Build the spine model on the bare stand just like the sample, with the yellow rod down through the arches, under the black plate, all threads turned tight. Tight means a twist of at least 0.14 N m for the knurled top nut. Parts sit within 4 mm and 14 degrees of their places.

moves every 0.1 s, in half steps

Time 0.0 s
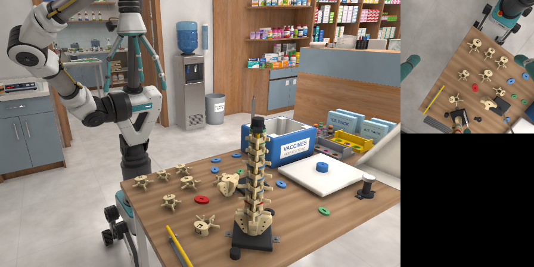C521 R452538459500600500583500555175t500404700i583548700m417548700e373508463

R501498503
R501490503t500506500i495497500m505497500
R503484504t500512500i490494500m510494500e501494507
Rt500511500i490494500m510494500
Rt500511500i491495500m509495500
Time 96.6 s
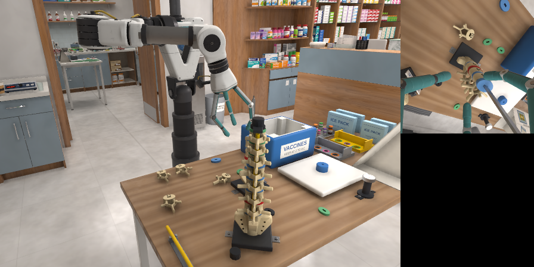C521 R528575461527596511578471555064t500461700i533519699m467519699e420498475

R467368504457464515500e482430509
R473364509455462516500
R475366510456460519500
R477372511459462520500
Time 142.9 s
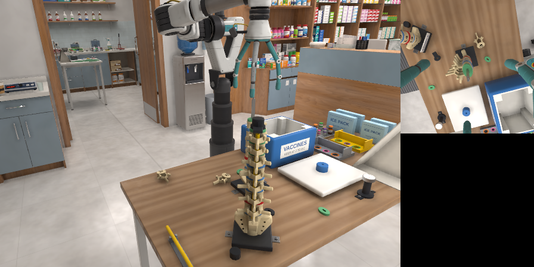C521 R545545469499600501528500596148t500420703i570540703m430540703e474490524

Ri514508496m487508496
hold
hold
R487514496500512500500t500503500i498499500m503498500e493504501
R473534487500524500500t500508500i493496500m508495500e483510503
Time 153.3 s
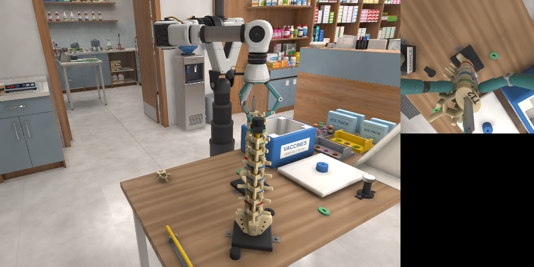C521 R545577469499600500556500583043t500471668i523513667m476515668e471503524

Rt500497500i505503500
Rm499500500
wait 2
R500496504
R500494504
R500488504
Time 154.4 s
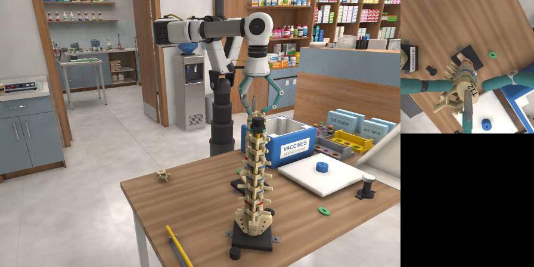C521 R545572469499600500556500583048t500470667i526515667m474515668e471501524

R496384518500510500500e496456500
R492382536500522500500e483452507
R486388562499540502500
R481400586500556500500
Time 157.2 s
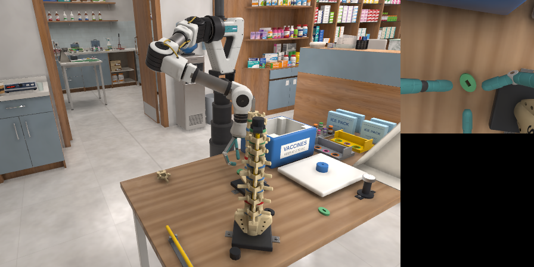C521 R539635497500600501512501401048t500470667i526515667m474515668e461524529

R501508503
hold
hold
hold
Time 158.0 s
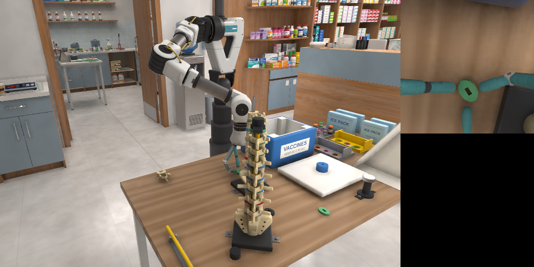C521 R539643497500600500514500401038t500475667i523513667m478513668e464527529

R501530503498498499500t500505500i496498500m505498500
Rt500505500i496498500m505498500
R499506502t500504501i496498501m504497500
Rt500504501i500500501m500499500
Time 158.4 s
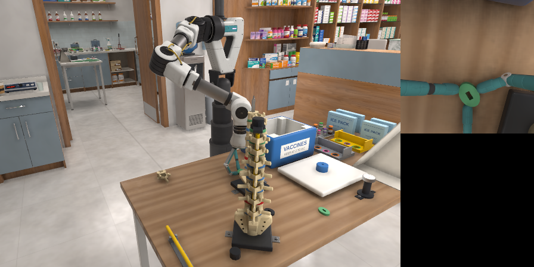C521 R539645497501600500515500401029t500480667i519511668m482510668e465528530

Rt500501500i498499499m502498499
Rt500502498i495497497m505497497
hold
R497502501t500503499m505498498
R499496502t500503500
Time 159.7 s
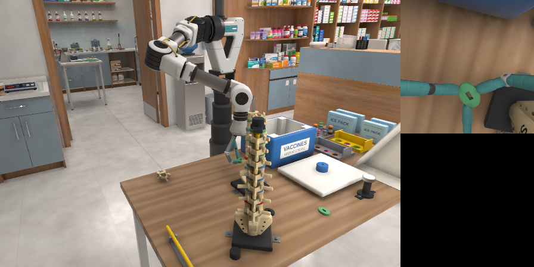C521 R539629497501600500525499403027t500481666i519510667m483510667e460523530

R500358504499444502500e471438500
R500354504499436502500e473436500
R500354504501432503500
R500354504501432503500
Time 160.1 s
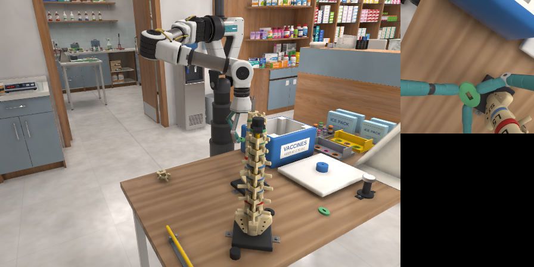C521 R539606497501600499556499417027t500481666i519510667m483510667e455512530

R498354504501432503500
R501352503502432501500
R500352504502432501500
R498352504502432501500e489448504
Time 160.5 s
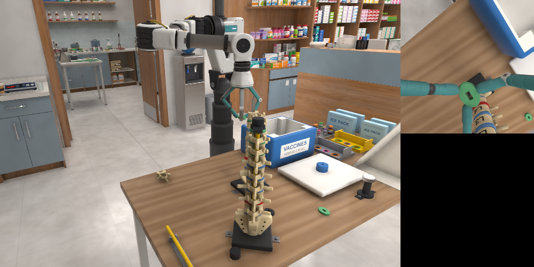C521 R539583497501600500583499444027t500481666i519510667m483510667e453505530

R500352504499430502500
R501352503499430502500
R500354504499430502500
R501354503501432503500
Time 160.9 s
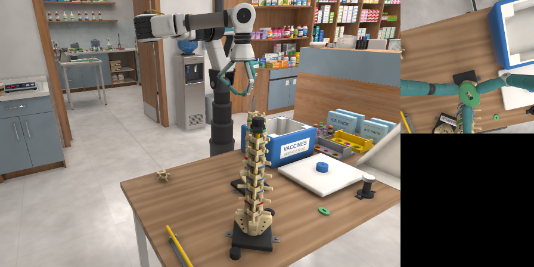C521 R538563497501600499597499474027t500481666i519510667m483510667e452497530

R501356503502432501500
R503366499502432501500e517452497
R502380492500432500500t500503499i495498498m505499499e520458496
R505402480499432502500e522466495
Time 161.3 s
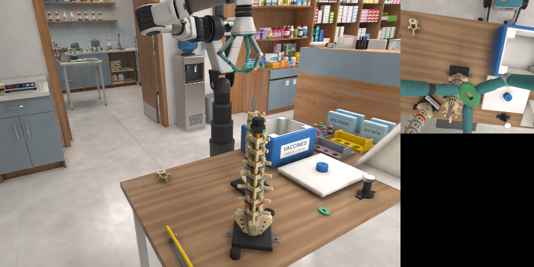C521 R539540496501600500599499516027t500481666i519510667m483510667e455490530

R508422470499432502500
R510450456499432502500
R514474447499430502500
R517502433500430500500
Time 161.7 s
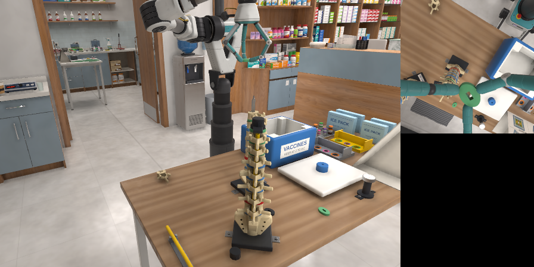C521 R540532489500600500585500552027t500481666i518511667m483511667e461487528

R518524422500430500500
R520546412498432499500
R520564408497436501500
R518570426497450501500e543524485
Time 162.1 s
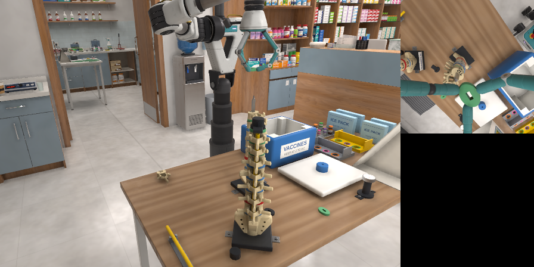C521 R543540475500600501561499579027t500481666i518511667m483511667e469489525

R511568450497464501500e524522492
R506546474
R503524490
hold
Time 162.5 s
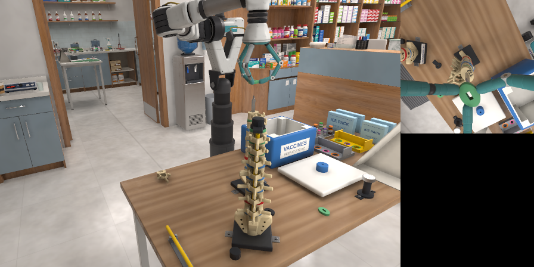C521 R544548469500600500552500586027t500481666i518511667m483511667e472492524

hold
hold
R500498504498500499500
hold
hold
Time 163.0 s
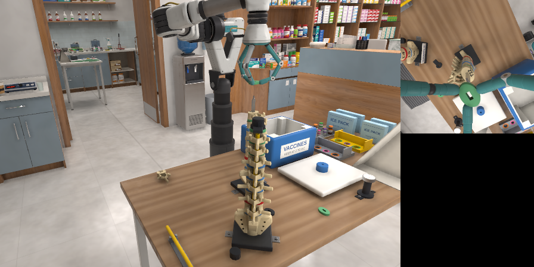C521 R545548469500600500551500586027t500481666i518511667m483511667e472492524

hold
R502516501
R503534499501502503500
R503548499
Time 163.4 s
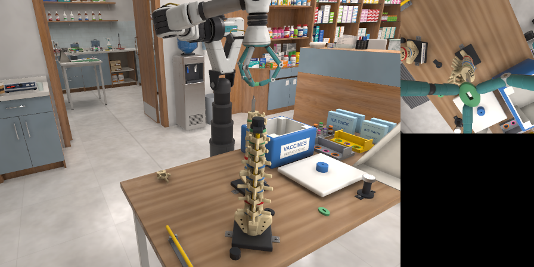C521 R545550469500600500552500586027t500481666i518511667m483511667e472493524

R502552501
R501546503
R500540504
R500536504
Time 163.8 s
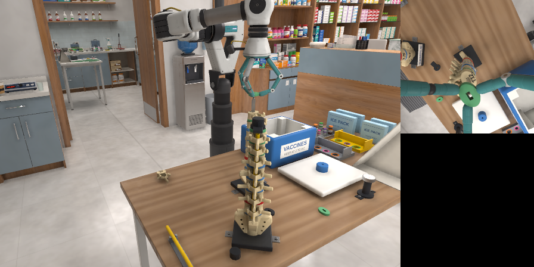C521 R545558469499600500552500585027t500481666i518511667m483511667e472496524

R501536503
R501546503
R501552503
R501550503
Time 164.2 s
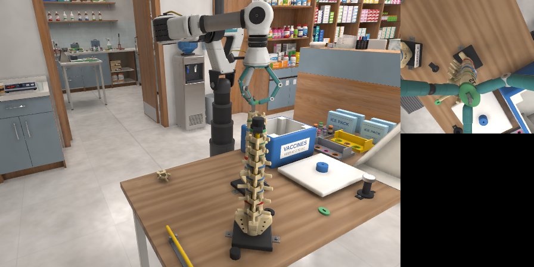C521 R545565469499600500552500585027t500481666i519511667m483511667e471499524

R501542503
R501526503i495498499m505498498
hold
hold
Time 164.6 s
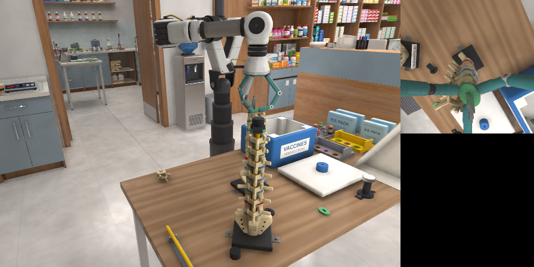C521 R545571469499600500552500585027t500481666i519511667m483511667e471502524

hold
hold
Rt500502499i495498498m504498498
Rt500501500i498499500m501499500
Rt500499500i501500500m499500500
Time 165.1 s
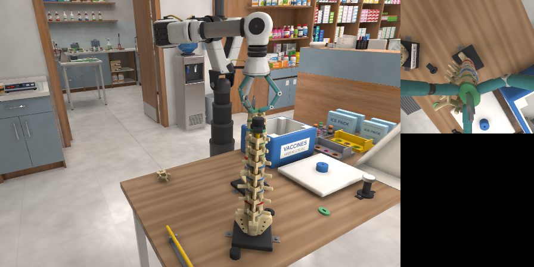C521 R545571469499600500552500585028t500481667i519511668m483510668e471502524

Rt500499500i501501500m499501500
Rt500498500i502501500m498501500
Rt500497500i502501500m498502500
Rt500494500i505503500m495503500
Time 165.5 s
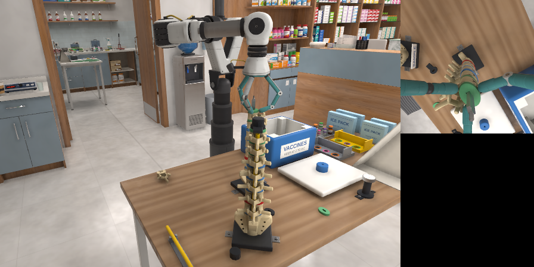C521 R545571468499600500552500585034t500478667i522512668m480512668e471502524

Rt500492501i505503501m493504500
Ri504502500
Rm497501500
Rt500499500
R500496504t500499500
hold
R500494504
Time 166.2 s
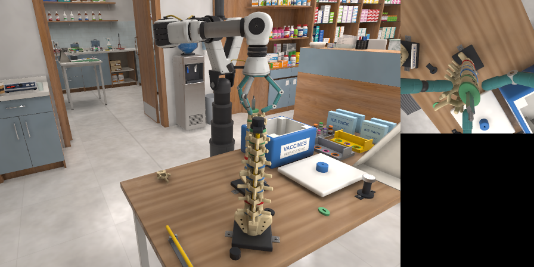C521 R545571469499600500552500585048t500470668i526515668m474515668e471502524

R500490504e500492500
R495474511
R489458523
R469458550
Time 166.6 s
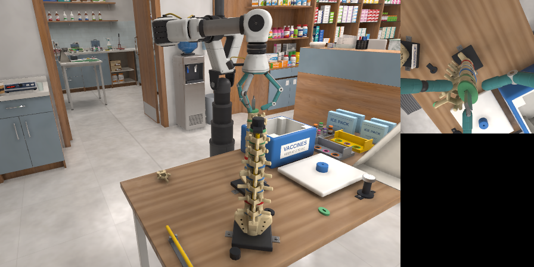C521 R544568470499600500552500585048t500470668i526515668m474515668e470500524

R451470574
R426500580
R408532571
R397560553
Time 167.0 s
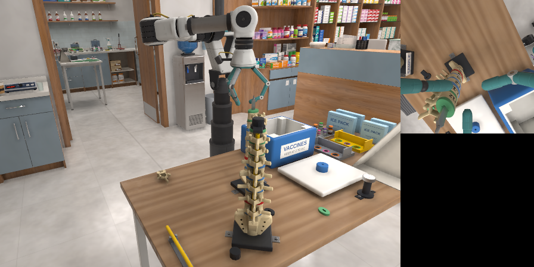C521 R536566479499600499552501585048t500470668i526515668m474515668e456500529

R394578536
R392586526
R390588520
R388590520
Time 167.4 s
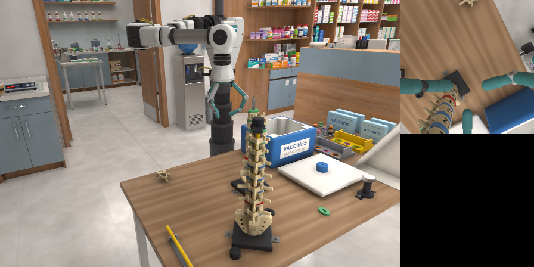C521 R517581485499600500552500585048t500470668i526515668m474515668e441504537

R388590520500498500500
R389590518
R391590519
R391590519
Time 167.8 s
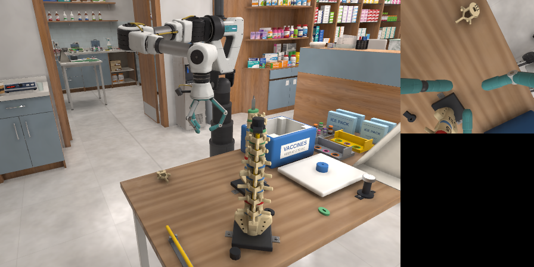C521 R499595487500600500551500586048t500470668i527515668m474515668e430506545

R391590519
R389590518498500499500
R389590518
R389590518
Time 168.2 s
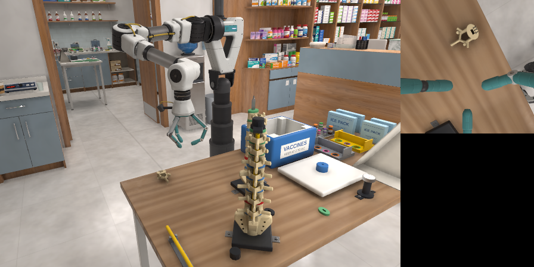C521 R484609489500600500551500586048t500470668i527515668m474515668e422506553

R389590518
R394592518
R403592518
R429584515
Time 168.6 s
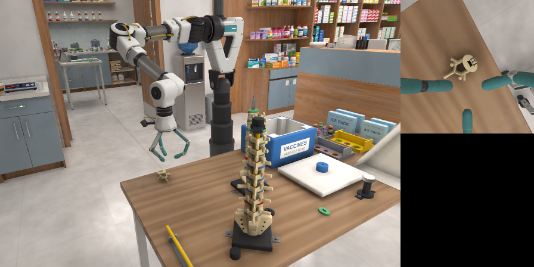C521 R465626491500600500551500586048t500470668i527515668m474515668e419505557

R455574510
R480550506
hold
hold
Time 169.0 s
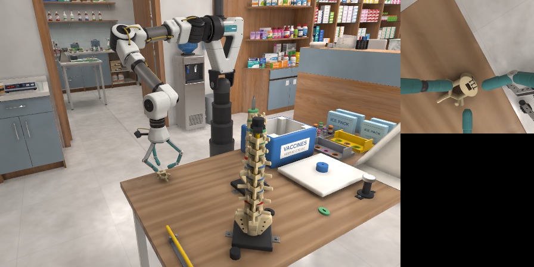C521 R459636492500600500551500586048t500470668i527515668m474515668e420507556

hold
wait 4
R502496501
hold
hold
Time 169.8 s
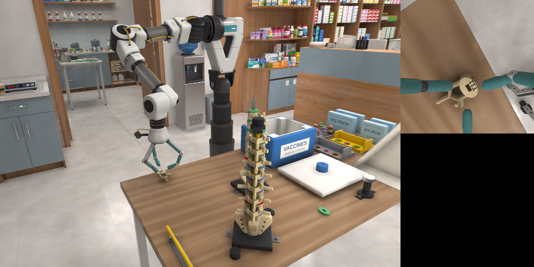C521 R459636492500600500551500586048t500470668i527515668m474515668e420507556

R501518503t500505500i496498500m504498500
R501540503501498498500
R500550504t500505500i496498500m504497500
R498544504t500505500i495497500m504497500
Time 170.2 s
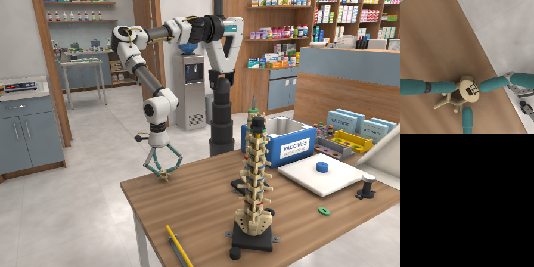C521 R459640492500600500551500586039t500474668i523513668m477513668e421509554

R500528504500500500500t500505500i495497500m504497500
Rt500500499i495497500m501500500
Rt500502499i498499499m502498499
Rt500505498i496498497m505496497
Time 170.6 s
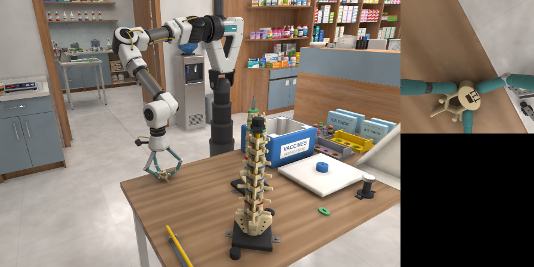C521 R459644492501600500551500586034t500476667i519511668m479513668e423511553

Rt500507498i495498497m507494497
Ri496498498
Rt500505498
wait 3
R501492503
R501486503
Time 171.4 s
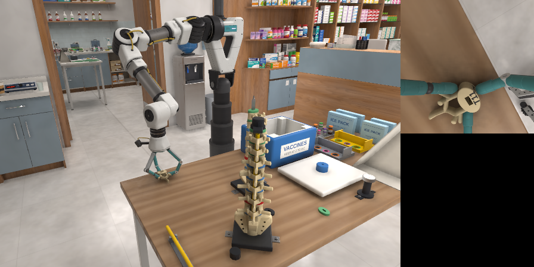C521 R459644492501600500551499586032t500478667i518510666m479513667e423511553

R501478503
R499472502
R501460503m505493497
R506444501
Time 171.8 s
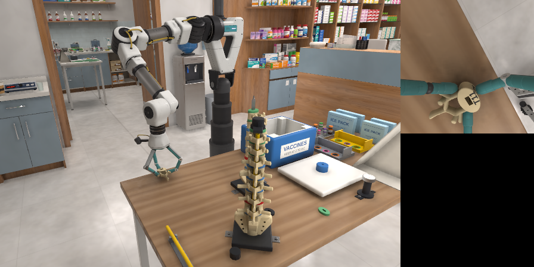C521 R459642492501600500551500586032t500478667i518510666m479513668e421509554

R521418497i497499500
R540396490
R560384487
R575380483
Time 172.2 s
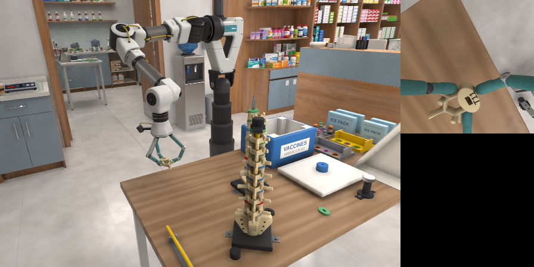C521 R464627491501600500551500586032t500478667i517511667m479512668e419506557

R583378480
R586378479
R587378480
R587378480
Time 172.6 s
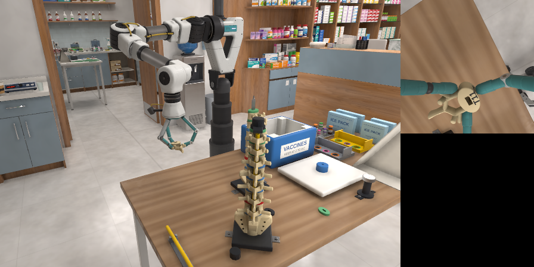C521 R477608487501600500551500586032t500478667i517511667m479512668e421505555

R587378480e532494460
R587378480e535490459
R588378478i499498499m506494496
R588378478
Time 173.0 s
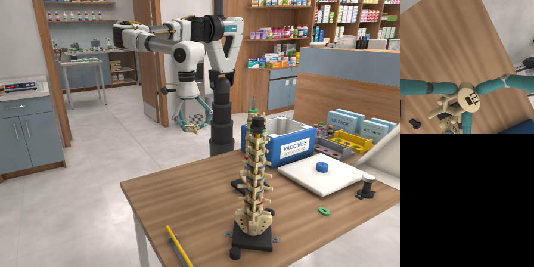C521 R491589484501600500551500586032t500477667i517510667m479512668e426504549

R587378480
R589378481
R590380479
R593382478e573474446
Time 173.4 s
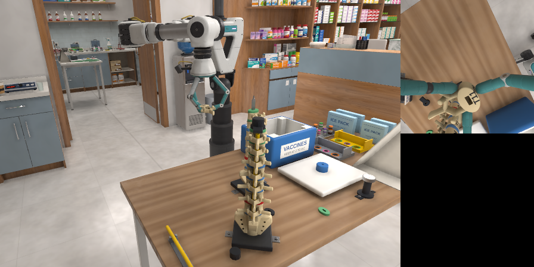C521 R503573480501600500551500586032t500477667i518510667m479512667e435502540

R597388478e582470444
R602392476e591466448
R611402476
R618414472
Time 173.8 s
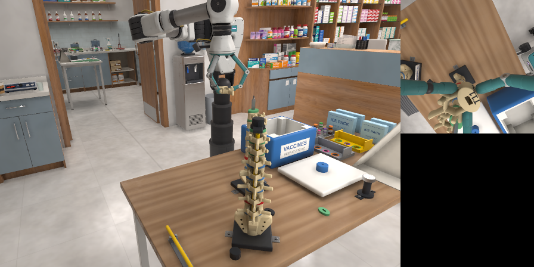C521 R519555476501600500551499586032t500477667i518510667m479512667e450496532

R626434469
R626456469
R607486476
R578512484
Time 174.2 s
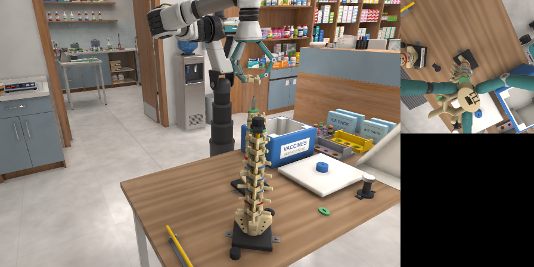C521 R538546471500600501551499586032t500477667i518510667m479512667e469493525

R543518494
R519512498
hold
hold
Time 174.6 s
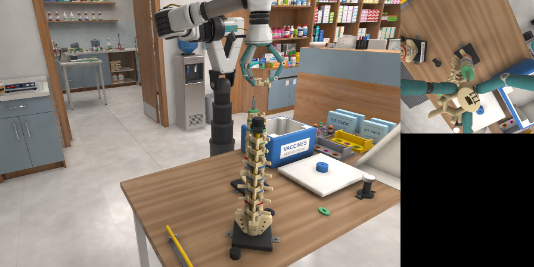C521 R546548469500600500551499586032t500477667i518510667m479512667e473494523

hold
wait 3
R499498506
hold
hold
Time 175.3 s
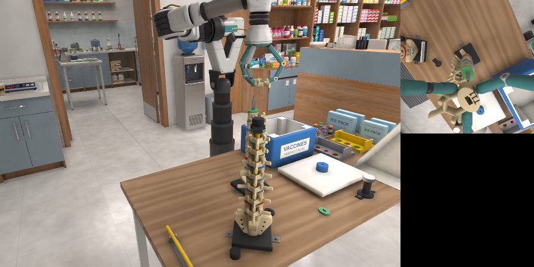C521 R546548469501600500551499586032t500477667i518510667m479512667e473494523

hold
hold
R495516502502500501500
R490536502504498502500i498500499m505494497e496510498
R490548502
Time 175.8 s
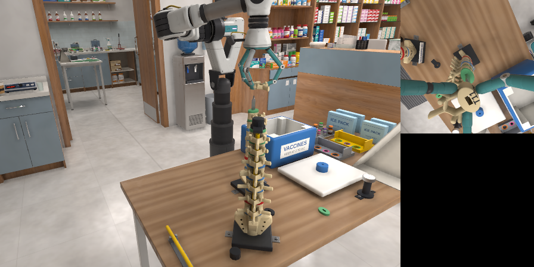C521 R545552469500600502550499586032t500477667i518511667m479512667e473495523

R494550504
R498544504
R500540504
R502544505
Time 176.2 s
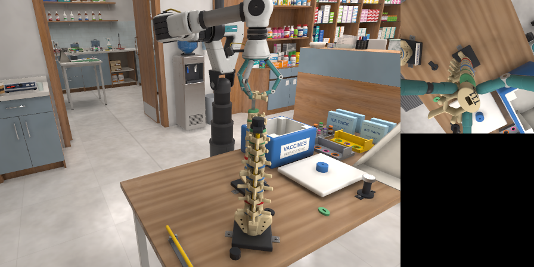C521 R544559469500600502550498587032t500477667i518511667m479512667e472497524

R502548505
R501548503
R501542503
R501526503
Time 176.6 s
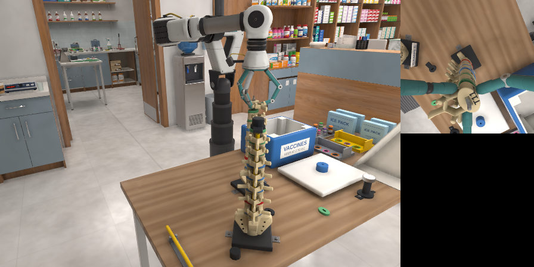C521 R544567469500600502550498587032t500477667i518511667m479512667e471501524

hold
R500504504
hold
hold
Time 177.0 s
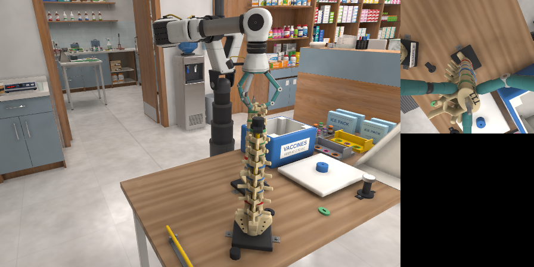C521 R544569469500600502550498587033t500477667i518511667m479513667e471501524

hold
Rt500503499i499499500m503497499
R501496503t500500501i500500501m501500500
Rt500499500i501501500m499500500
Rt500498500i502501500m499500500
Rt500498499i502501499m498501499
Rt500497500i503502500m498501500
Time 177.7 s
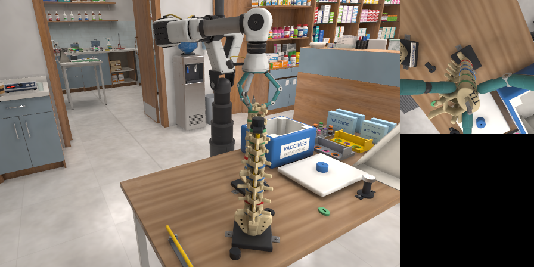C521 R544569469500600502550498587038t500475667i520512667m477514667e471501524

Rt500495500i507504500m495503505
Rm497502502
Rm499500498
Rt500499500i501500500
hold
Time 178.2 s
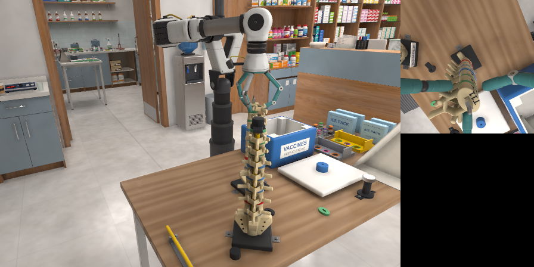C521 R545568469500600502550498587048t500470668i526515667m474515667e471501524

hold
R500496504
R500494504
R500480504
R501460503
R497434507496500498500
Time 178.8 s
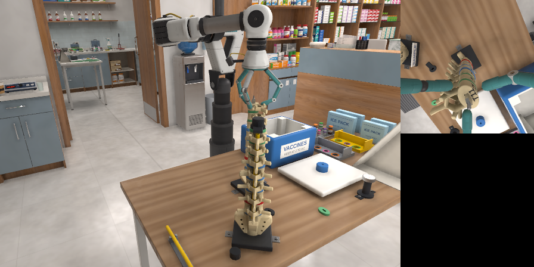C521 R544565469500600502550498587048t500470668i526515667m474515667e471501524

R490410515493500497500e474466508
R474402532484500492500
R453408553471502486500
R442424565465502481500
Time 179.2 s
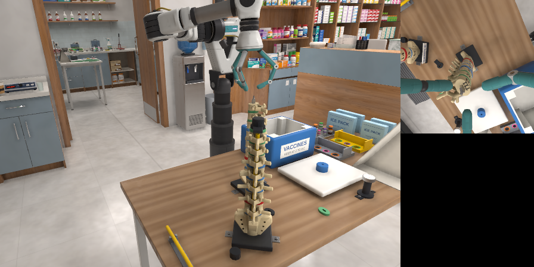C521 R540551473505599491551505586048t500470668i526515667m474515667e462496526

R441442567467502482500
R457460553474502485500
R477478533
R492490516
